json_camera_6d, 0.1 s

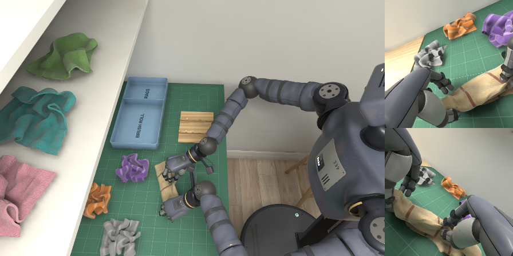R -93 219 1134, -34 73 59, -89 -5 -45, 0, tips 15 35 124, 23 47 125, 6 48 125, -10 42 57, -22 42 52. L -74 317 1062, -7 49 87, 95 -22 20, 38, tips 15 -21 125, 24 -73 126, 6 -73 125, -10 -40 66, -22 -39 60. Base. Camera 1840, 0 -63 -78
{"right": {"position": [-0.093, 0.219, 1.134], "rotation": [0.301, 0.679, -0.669, -0.892, -0.048, -0.450], "gripper": 0.000, "thumb": [0.015, 0.035, 0.124], "index": [0.023, 0.047, 0.125], "middle": [0.006, 0.048, 0.125], "ring": [-0.010, 0.042, 0.057], "little": [-0.022, 0.042, 0.052]}, "left": {"position": [-0.074, 0.317, 1.062], "rotation": [-0.293, -0.841, 0.454, 0.954, -0.224, 0.202], "gripper": 0.038, "thumb": [0.015, -0.021, 0.125], "index": [0.024, -0.073, 0.126], "middle": [0.006, -0.073, 0.125], "ring": [-0.010, -0.040, 0.066], "little": [-0.022, -0.039, 0.060]}, "base": [0.000, 0.000, 0.000]}

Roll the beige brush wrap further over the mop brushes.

{"right": {"position": [-0.093, 0.219, 1.135], "rotation": [0.301, 0.679, -0.669, -0.892, -0.048, -0.450], "gripper": 0.000, "thumb": [0.016, 0.042, 0.123], "index": [0.023, 0.045, 0.124], "middle": [0.006, 0.047, 0.124], "ring": [-0.010, 0.042, 0.057], "little": [-0.022, 0.042, 0.052]}, "left": {"position": [-0.072, 0.320, 1.055], "rotation": [-0.275, -0.840, 0.467, 0.959, -0.203, 0.200], "gripper": 0.040, "thumb": [0.015, -0.019, 0.125], "index": [0.023, -0.073, 0.126], "middle": [0.006, -0.073, 0.125], "ring": [-0.010, -0.040, 0.066], "little": [-0.021, -0.039, 0.060]}, "base": [0.000, 0.000, 0.000]}
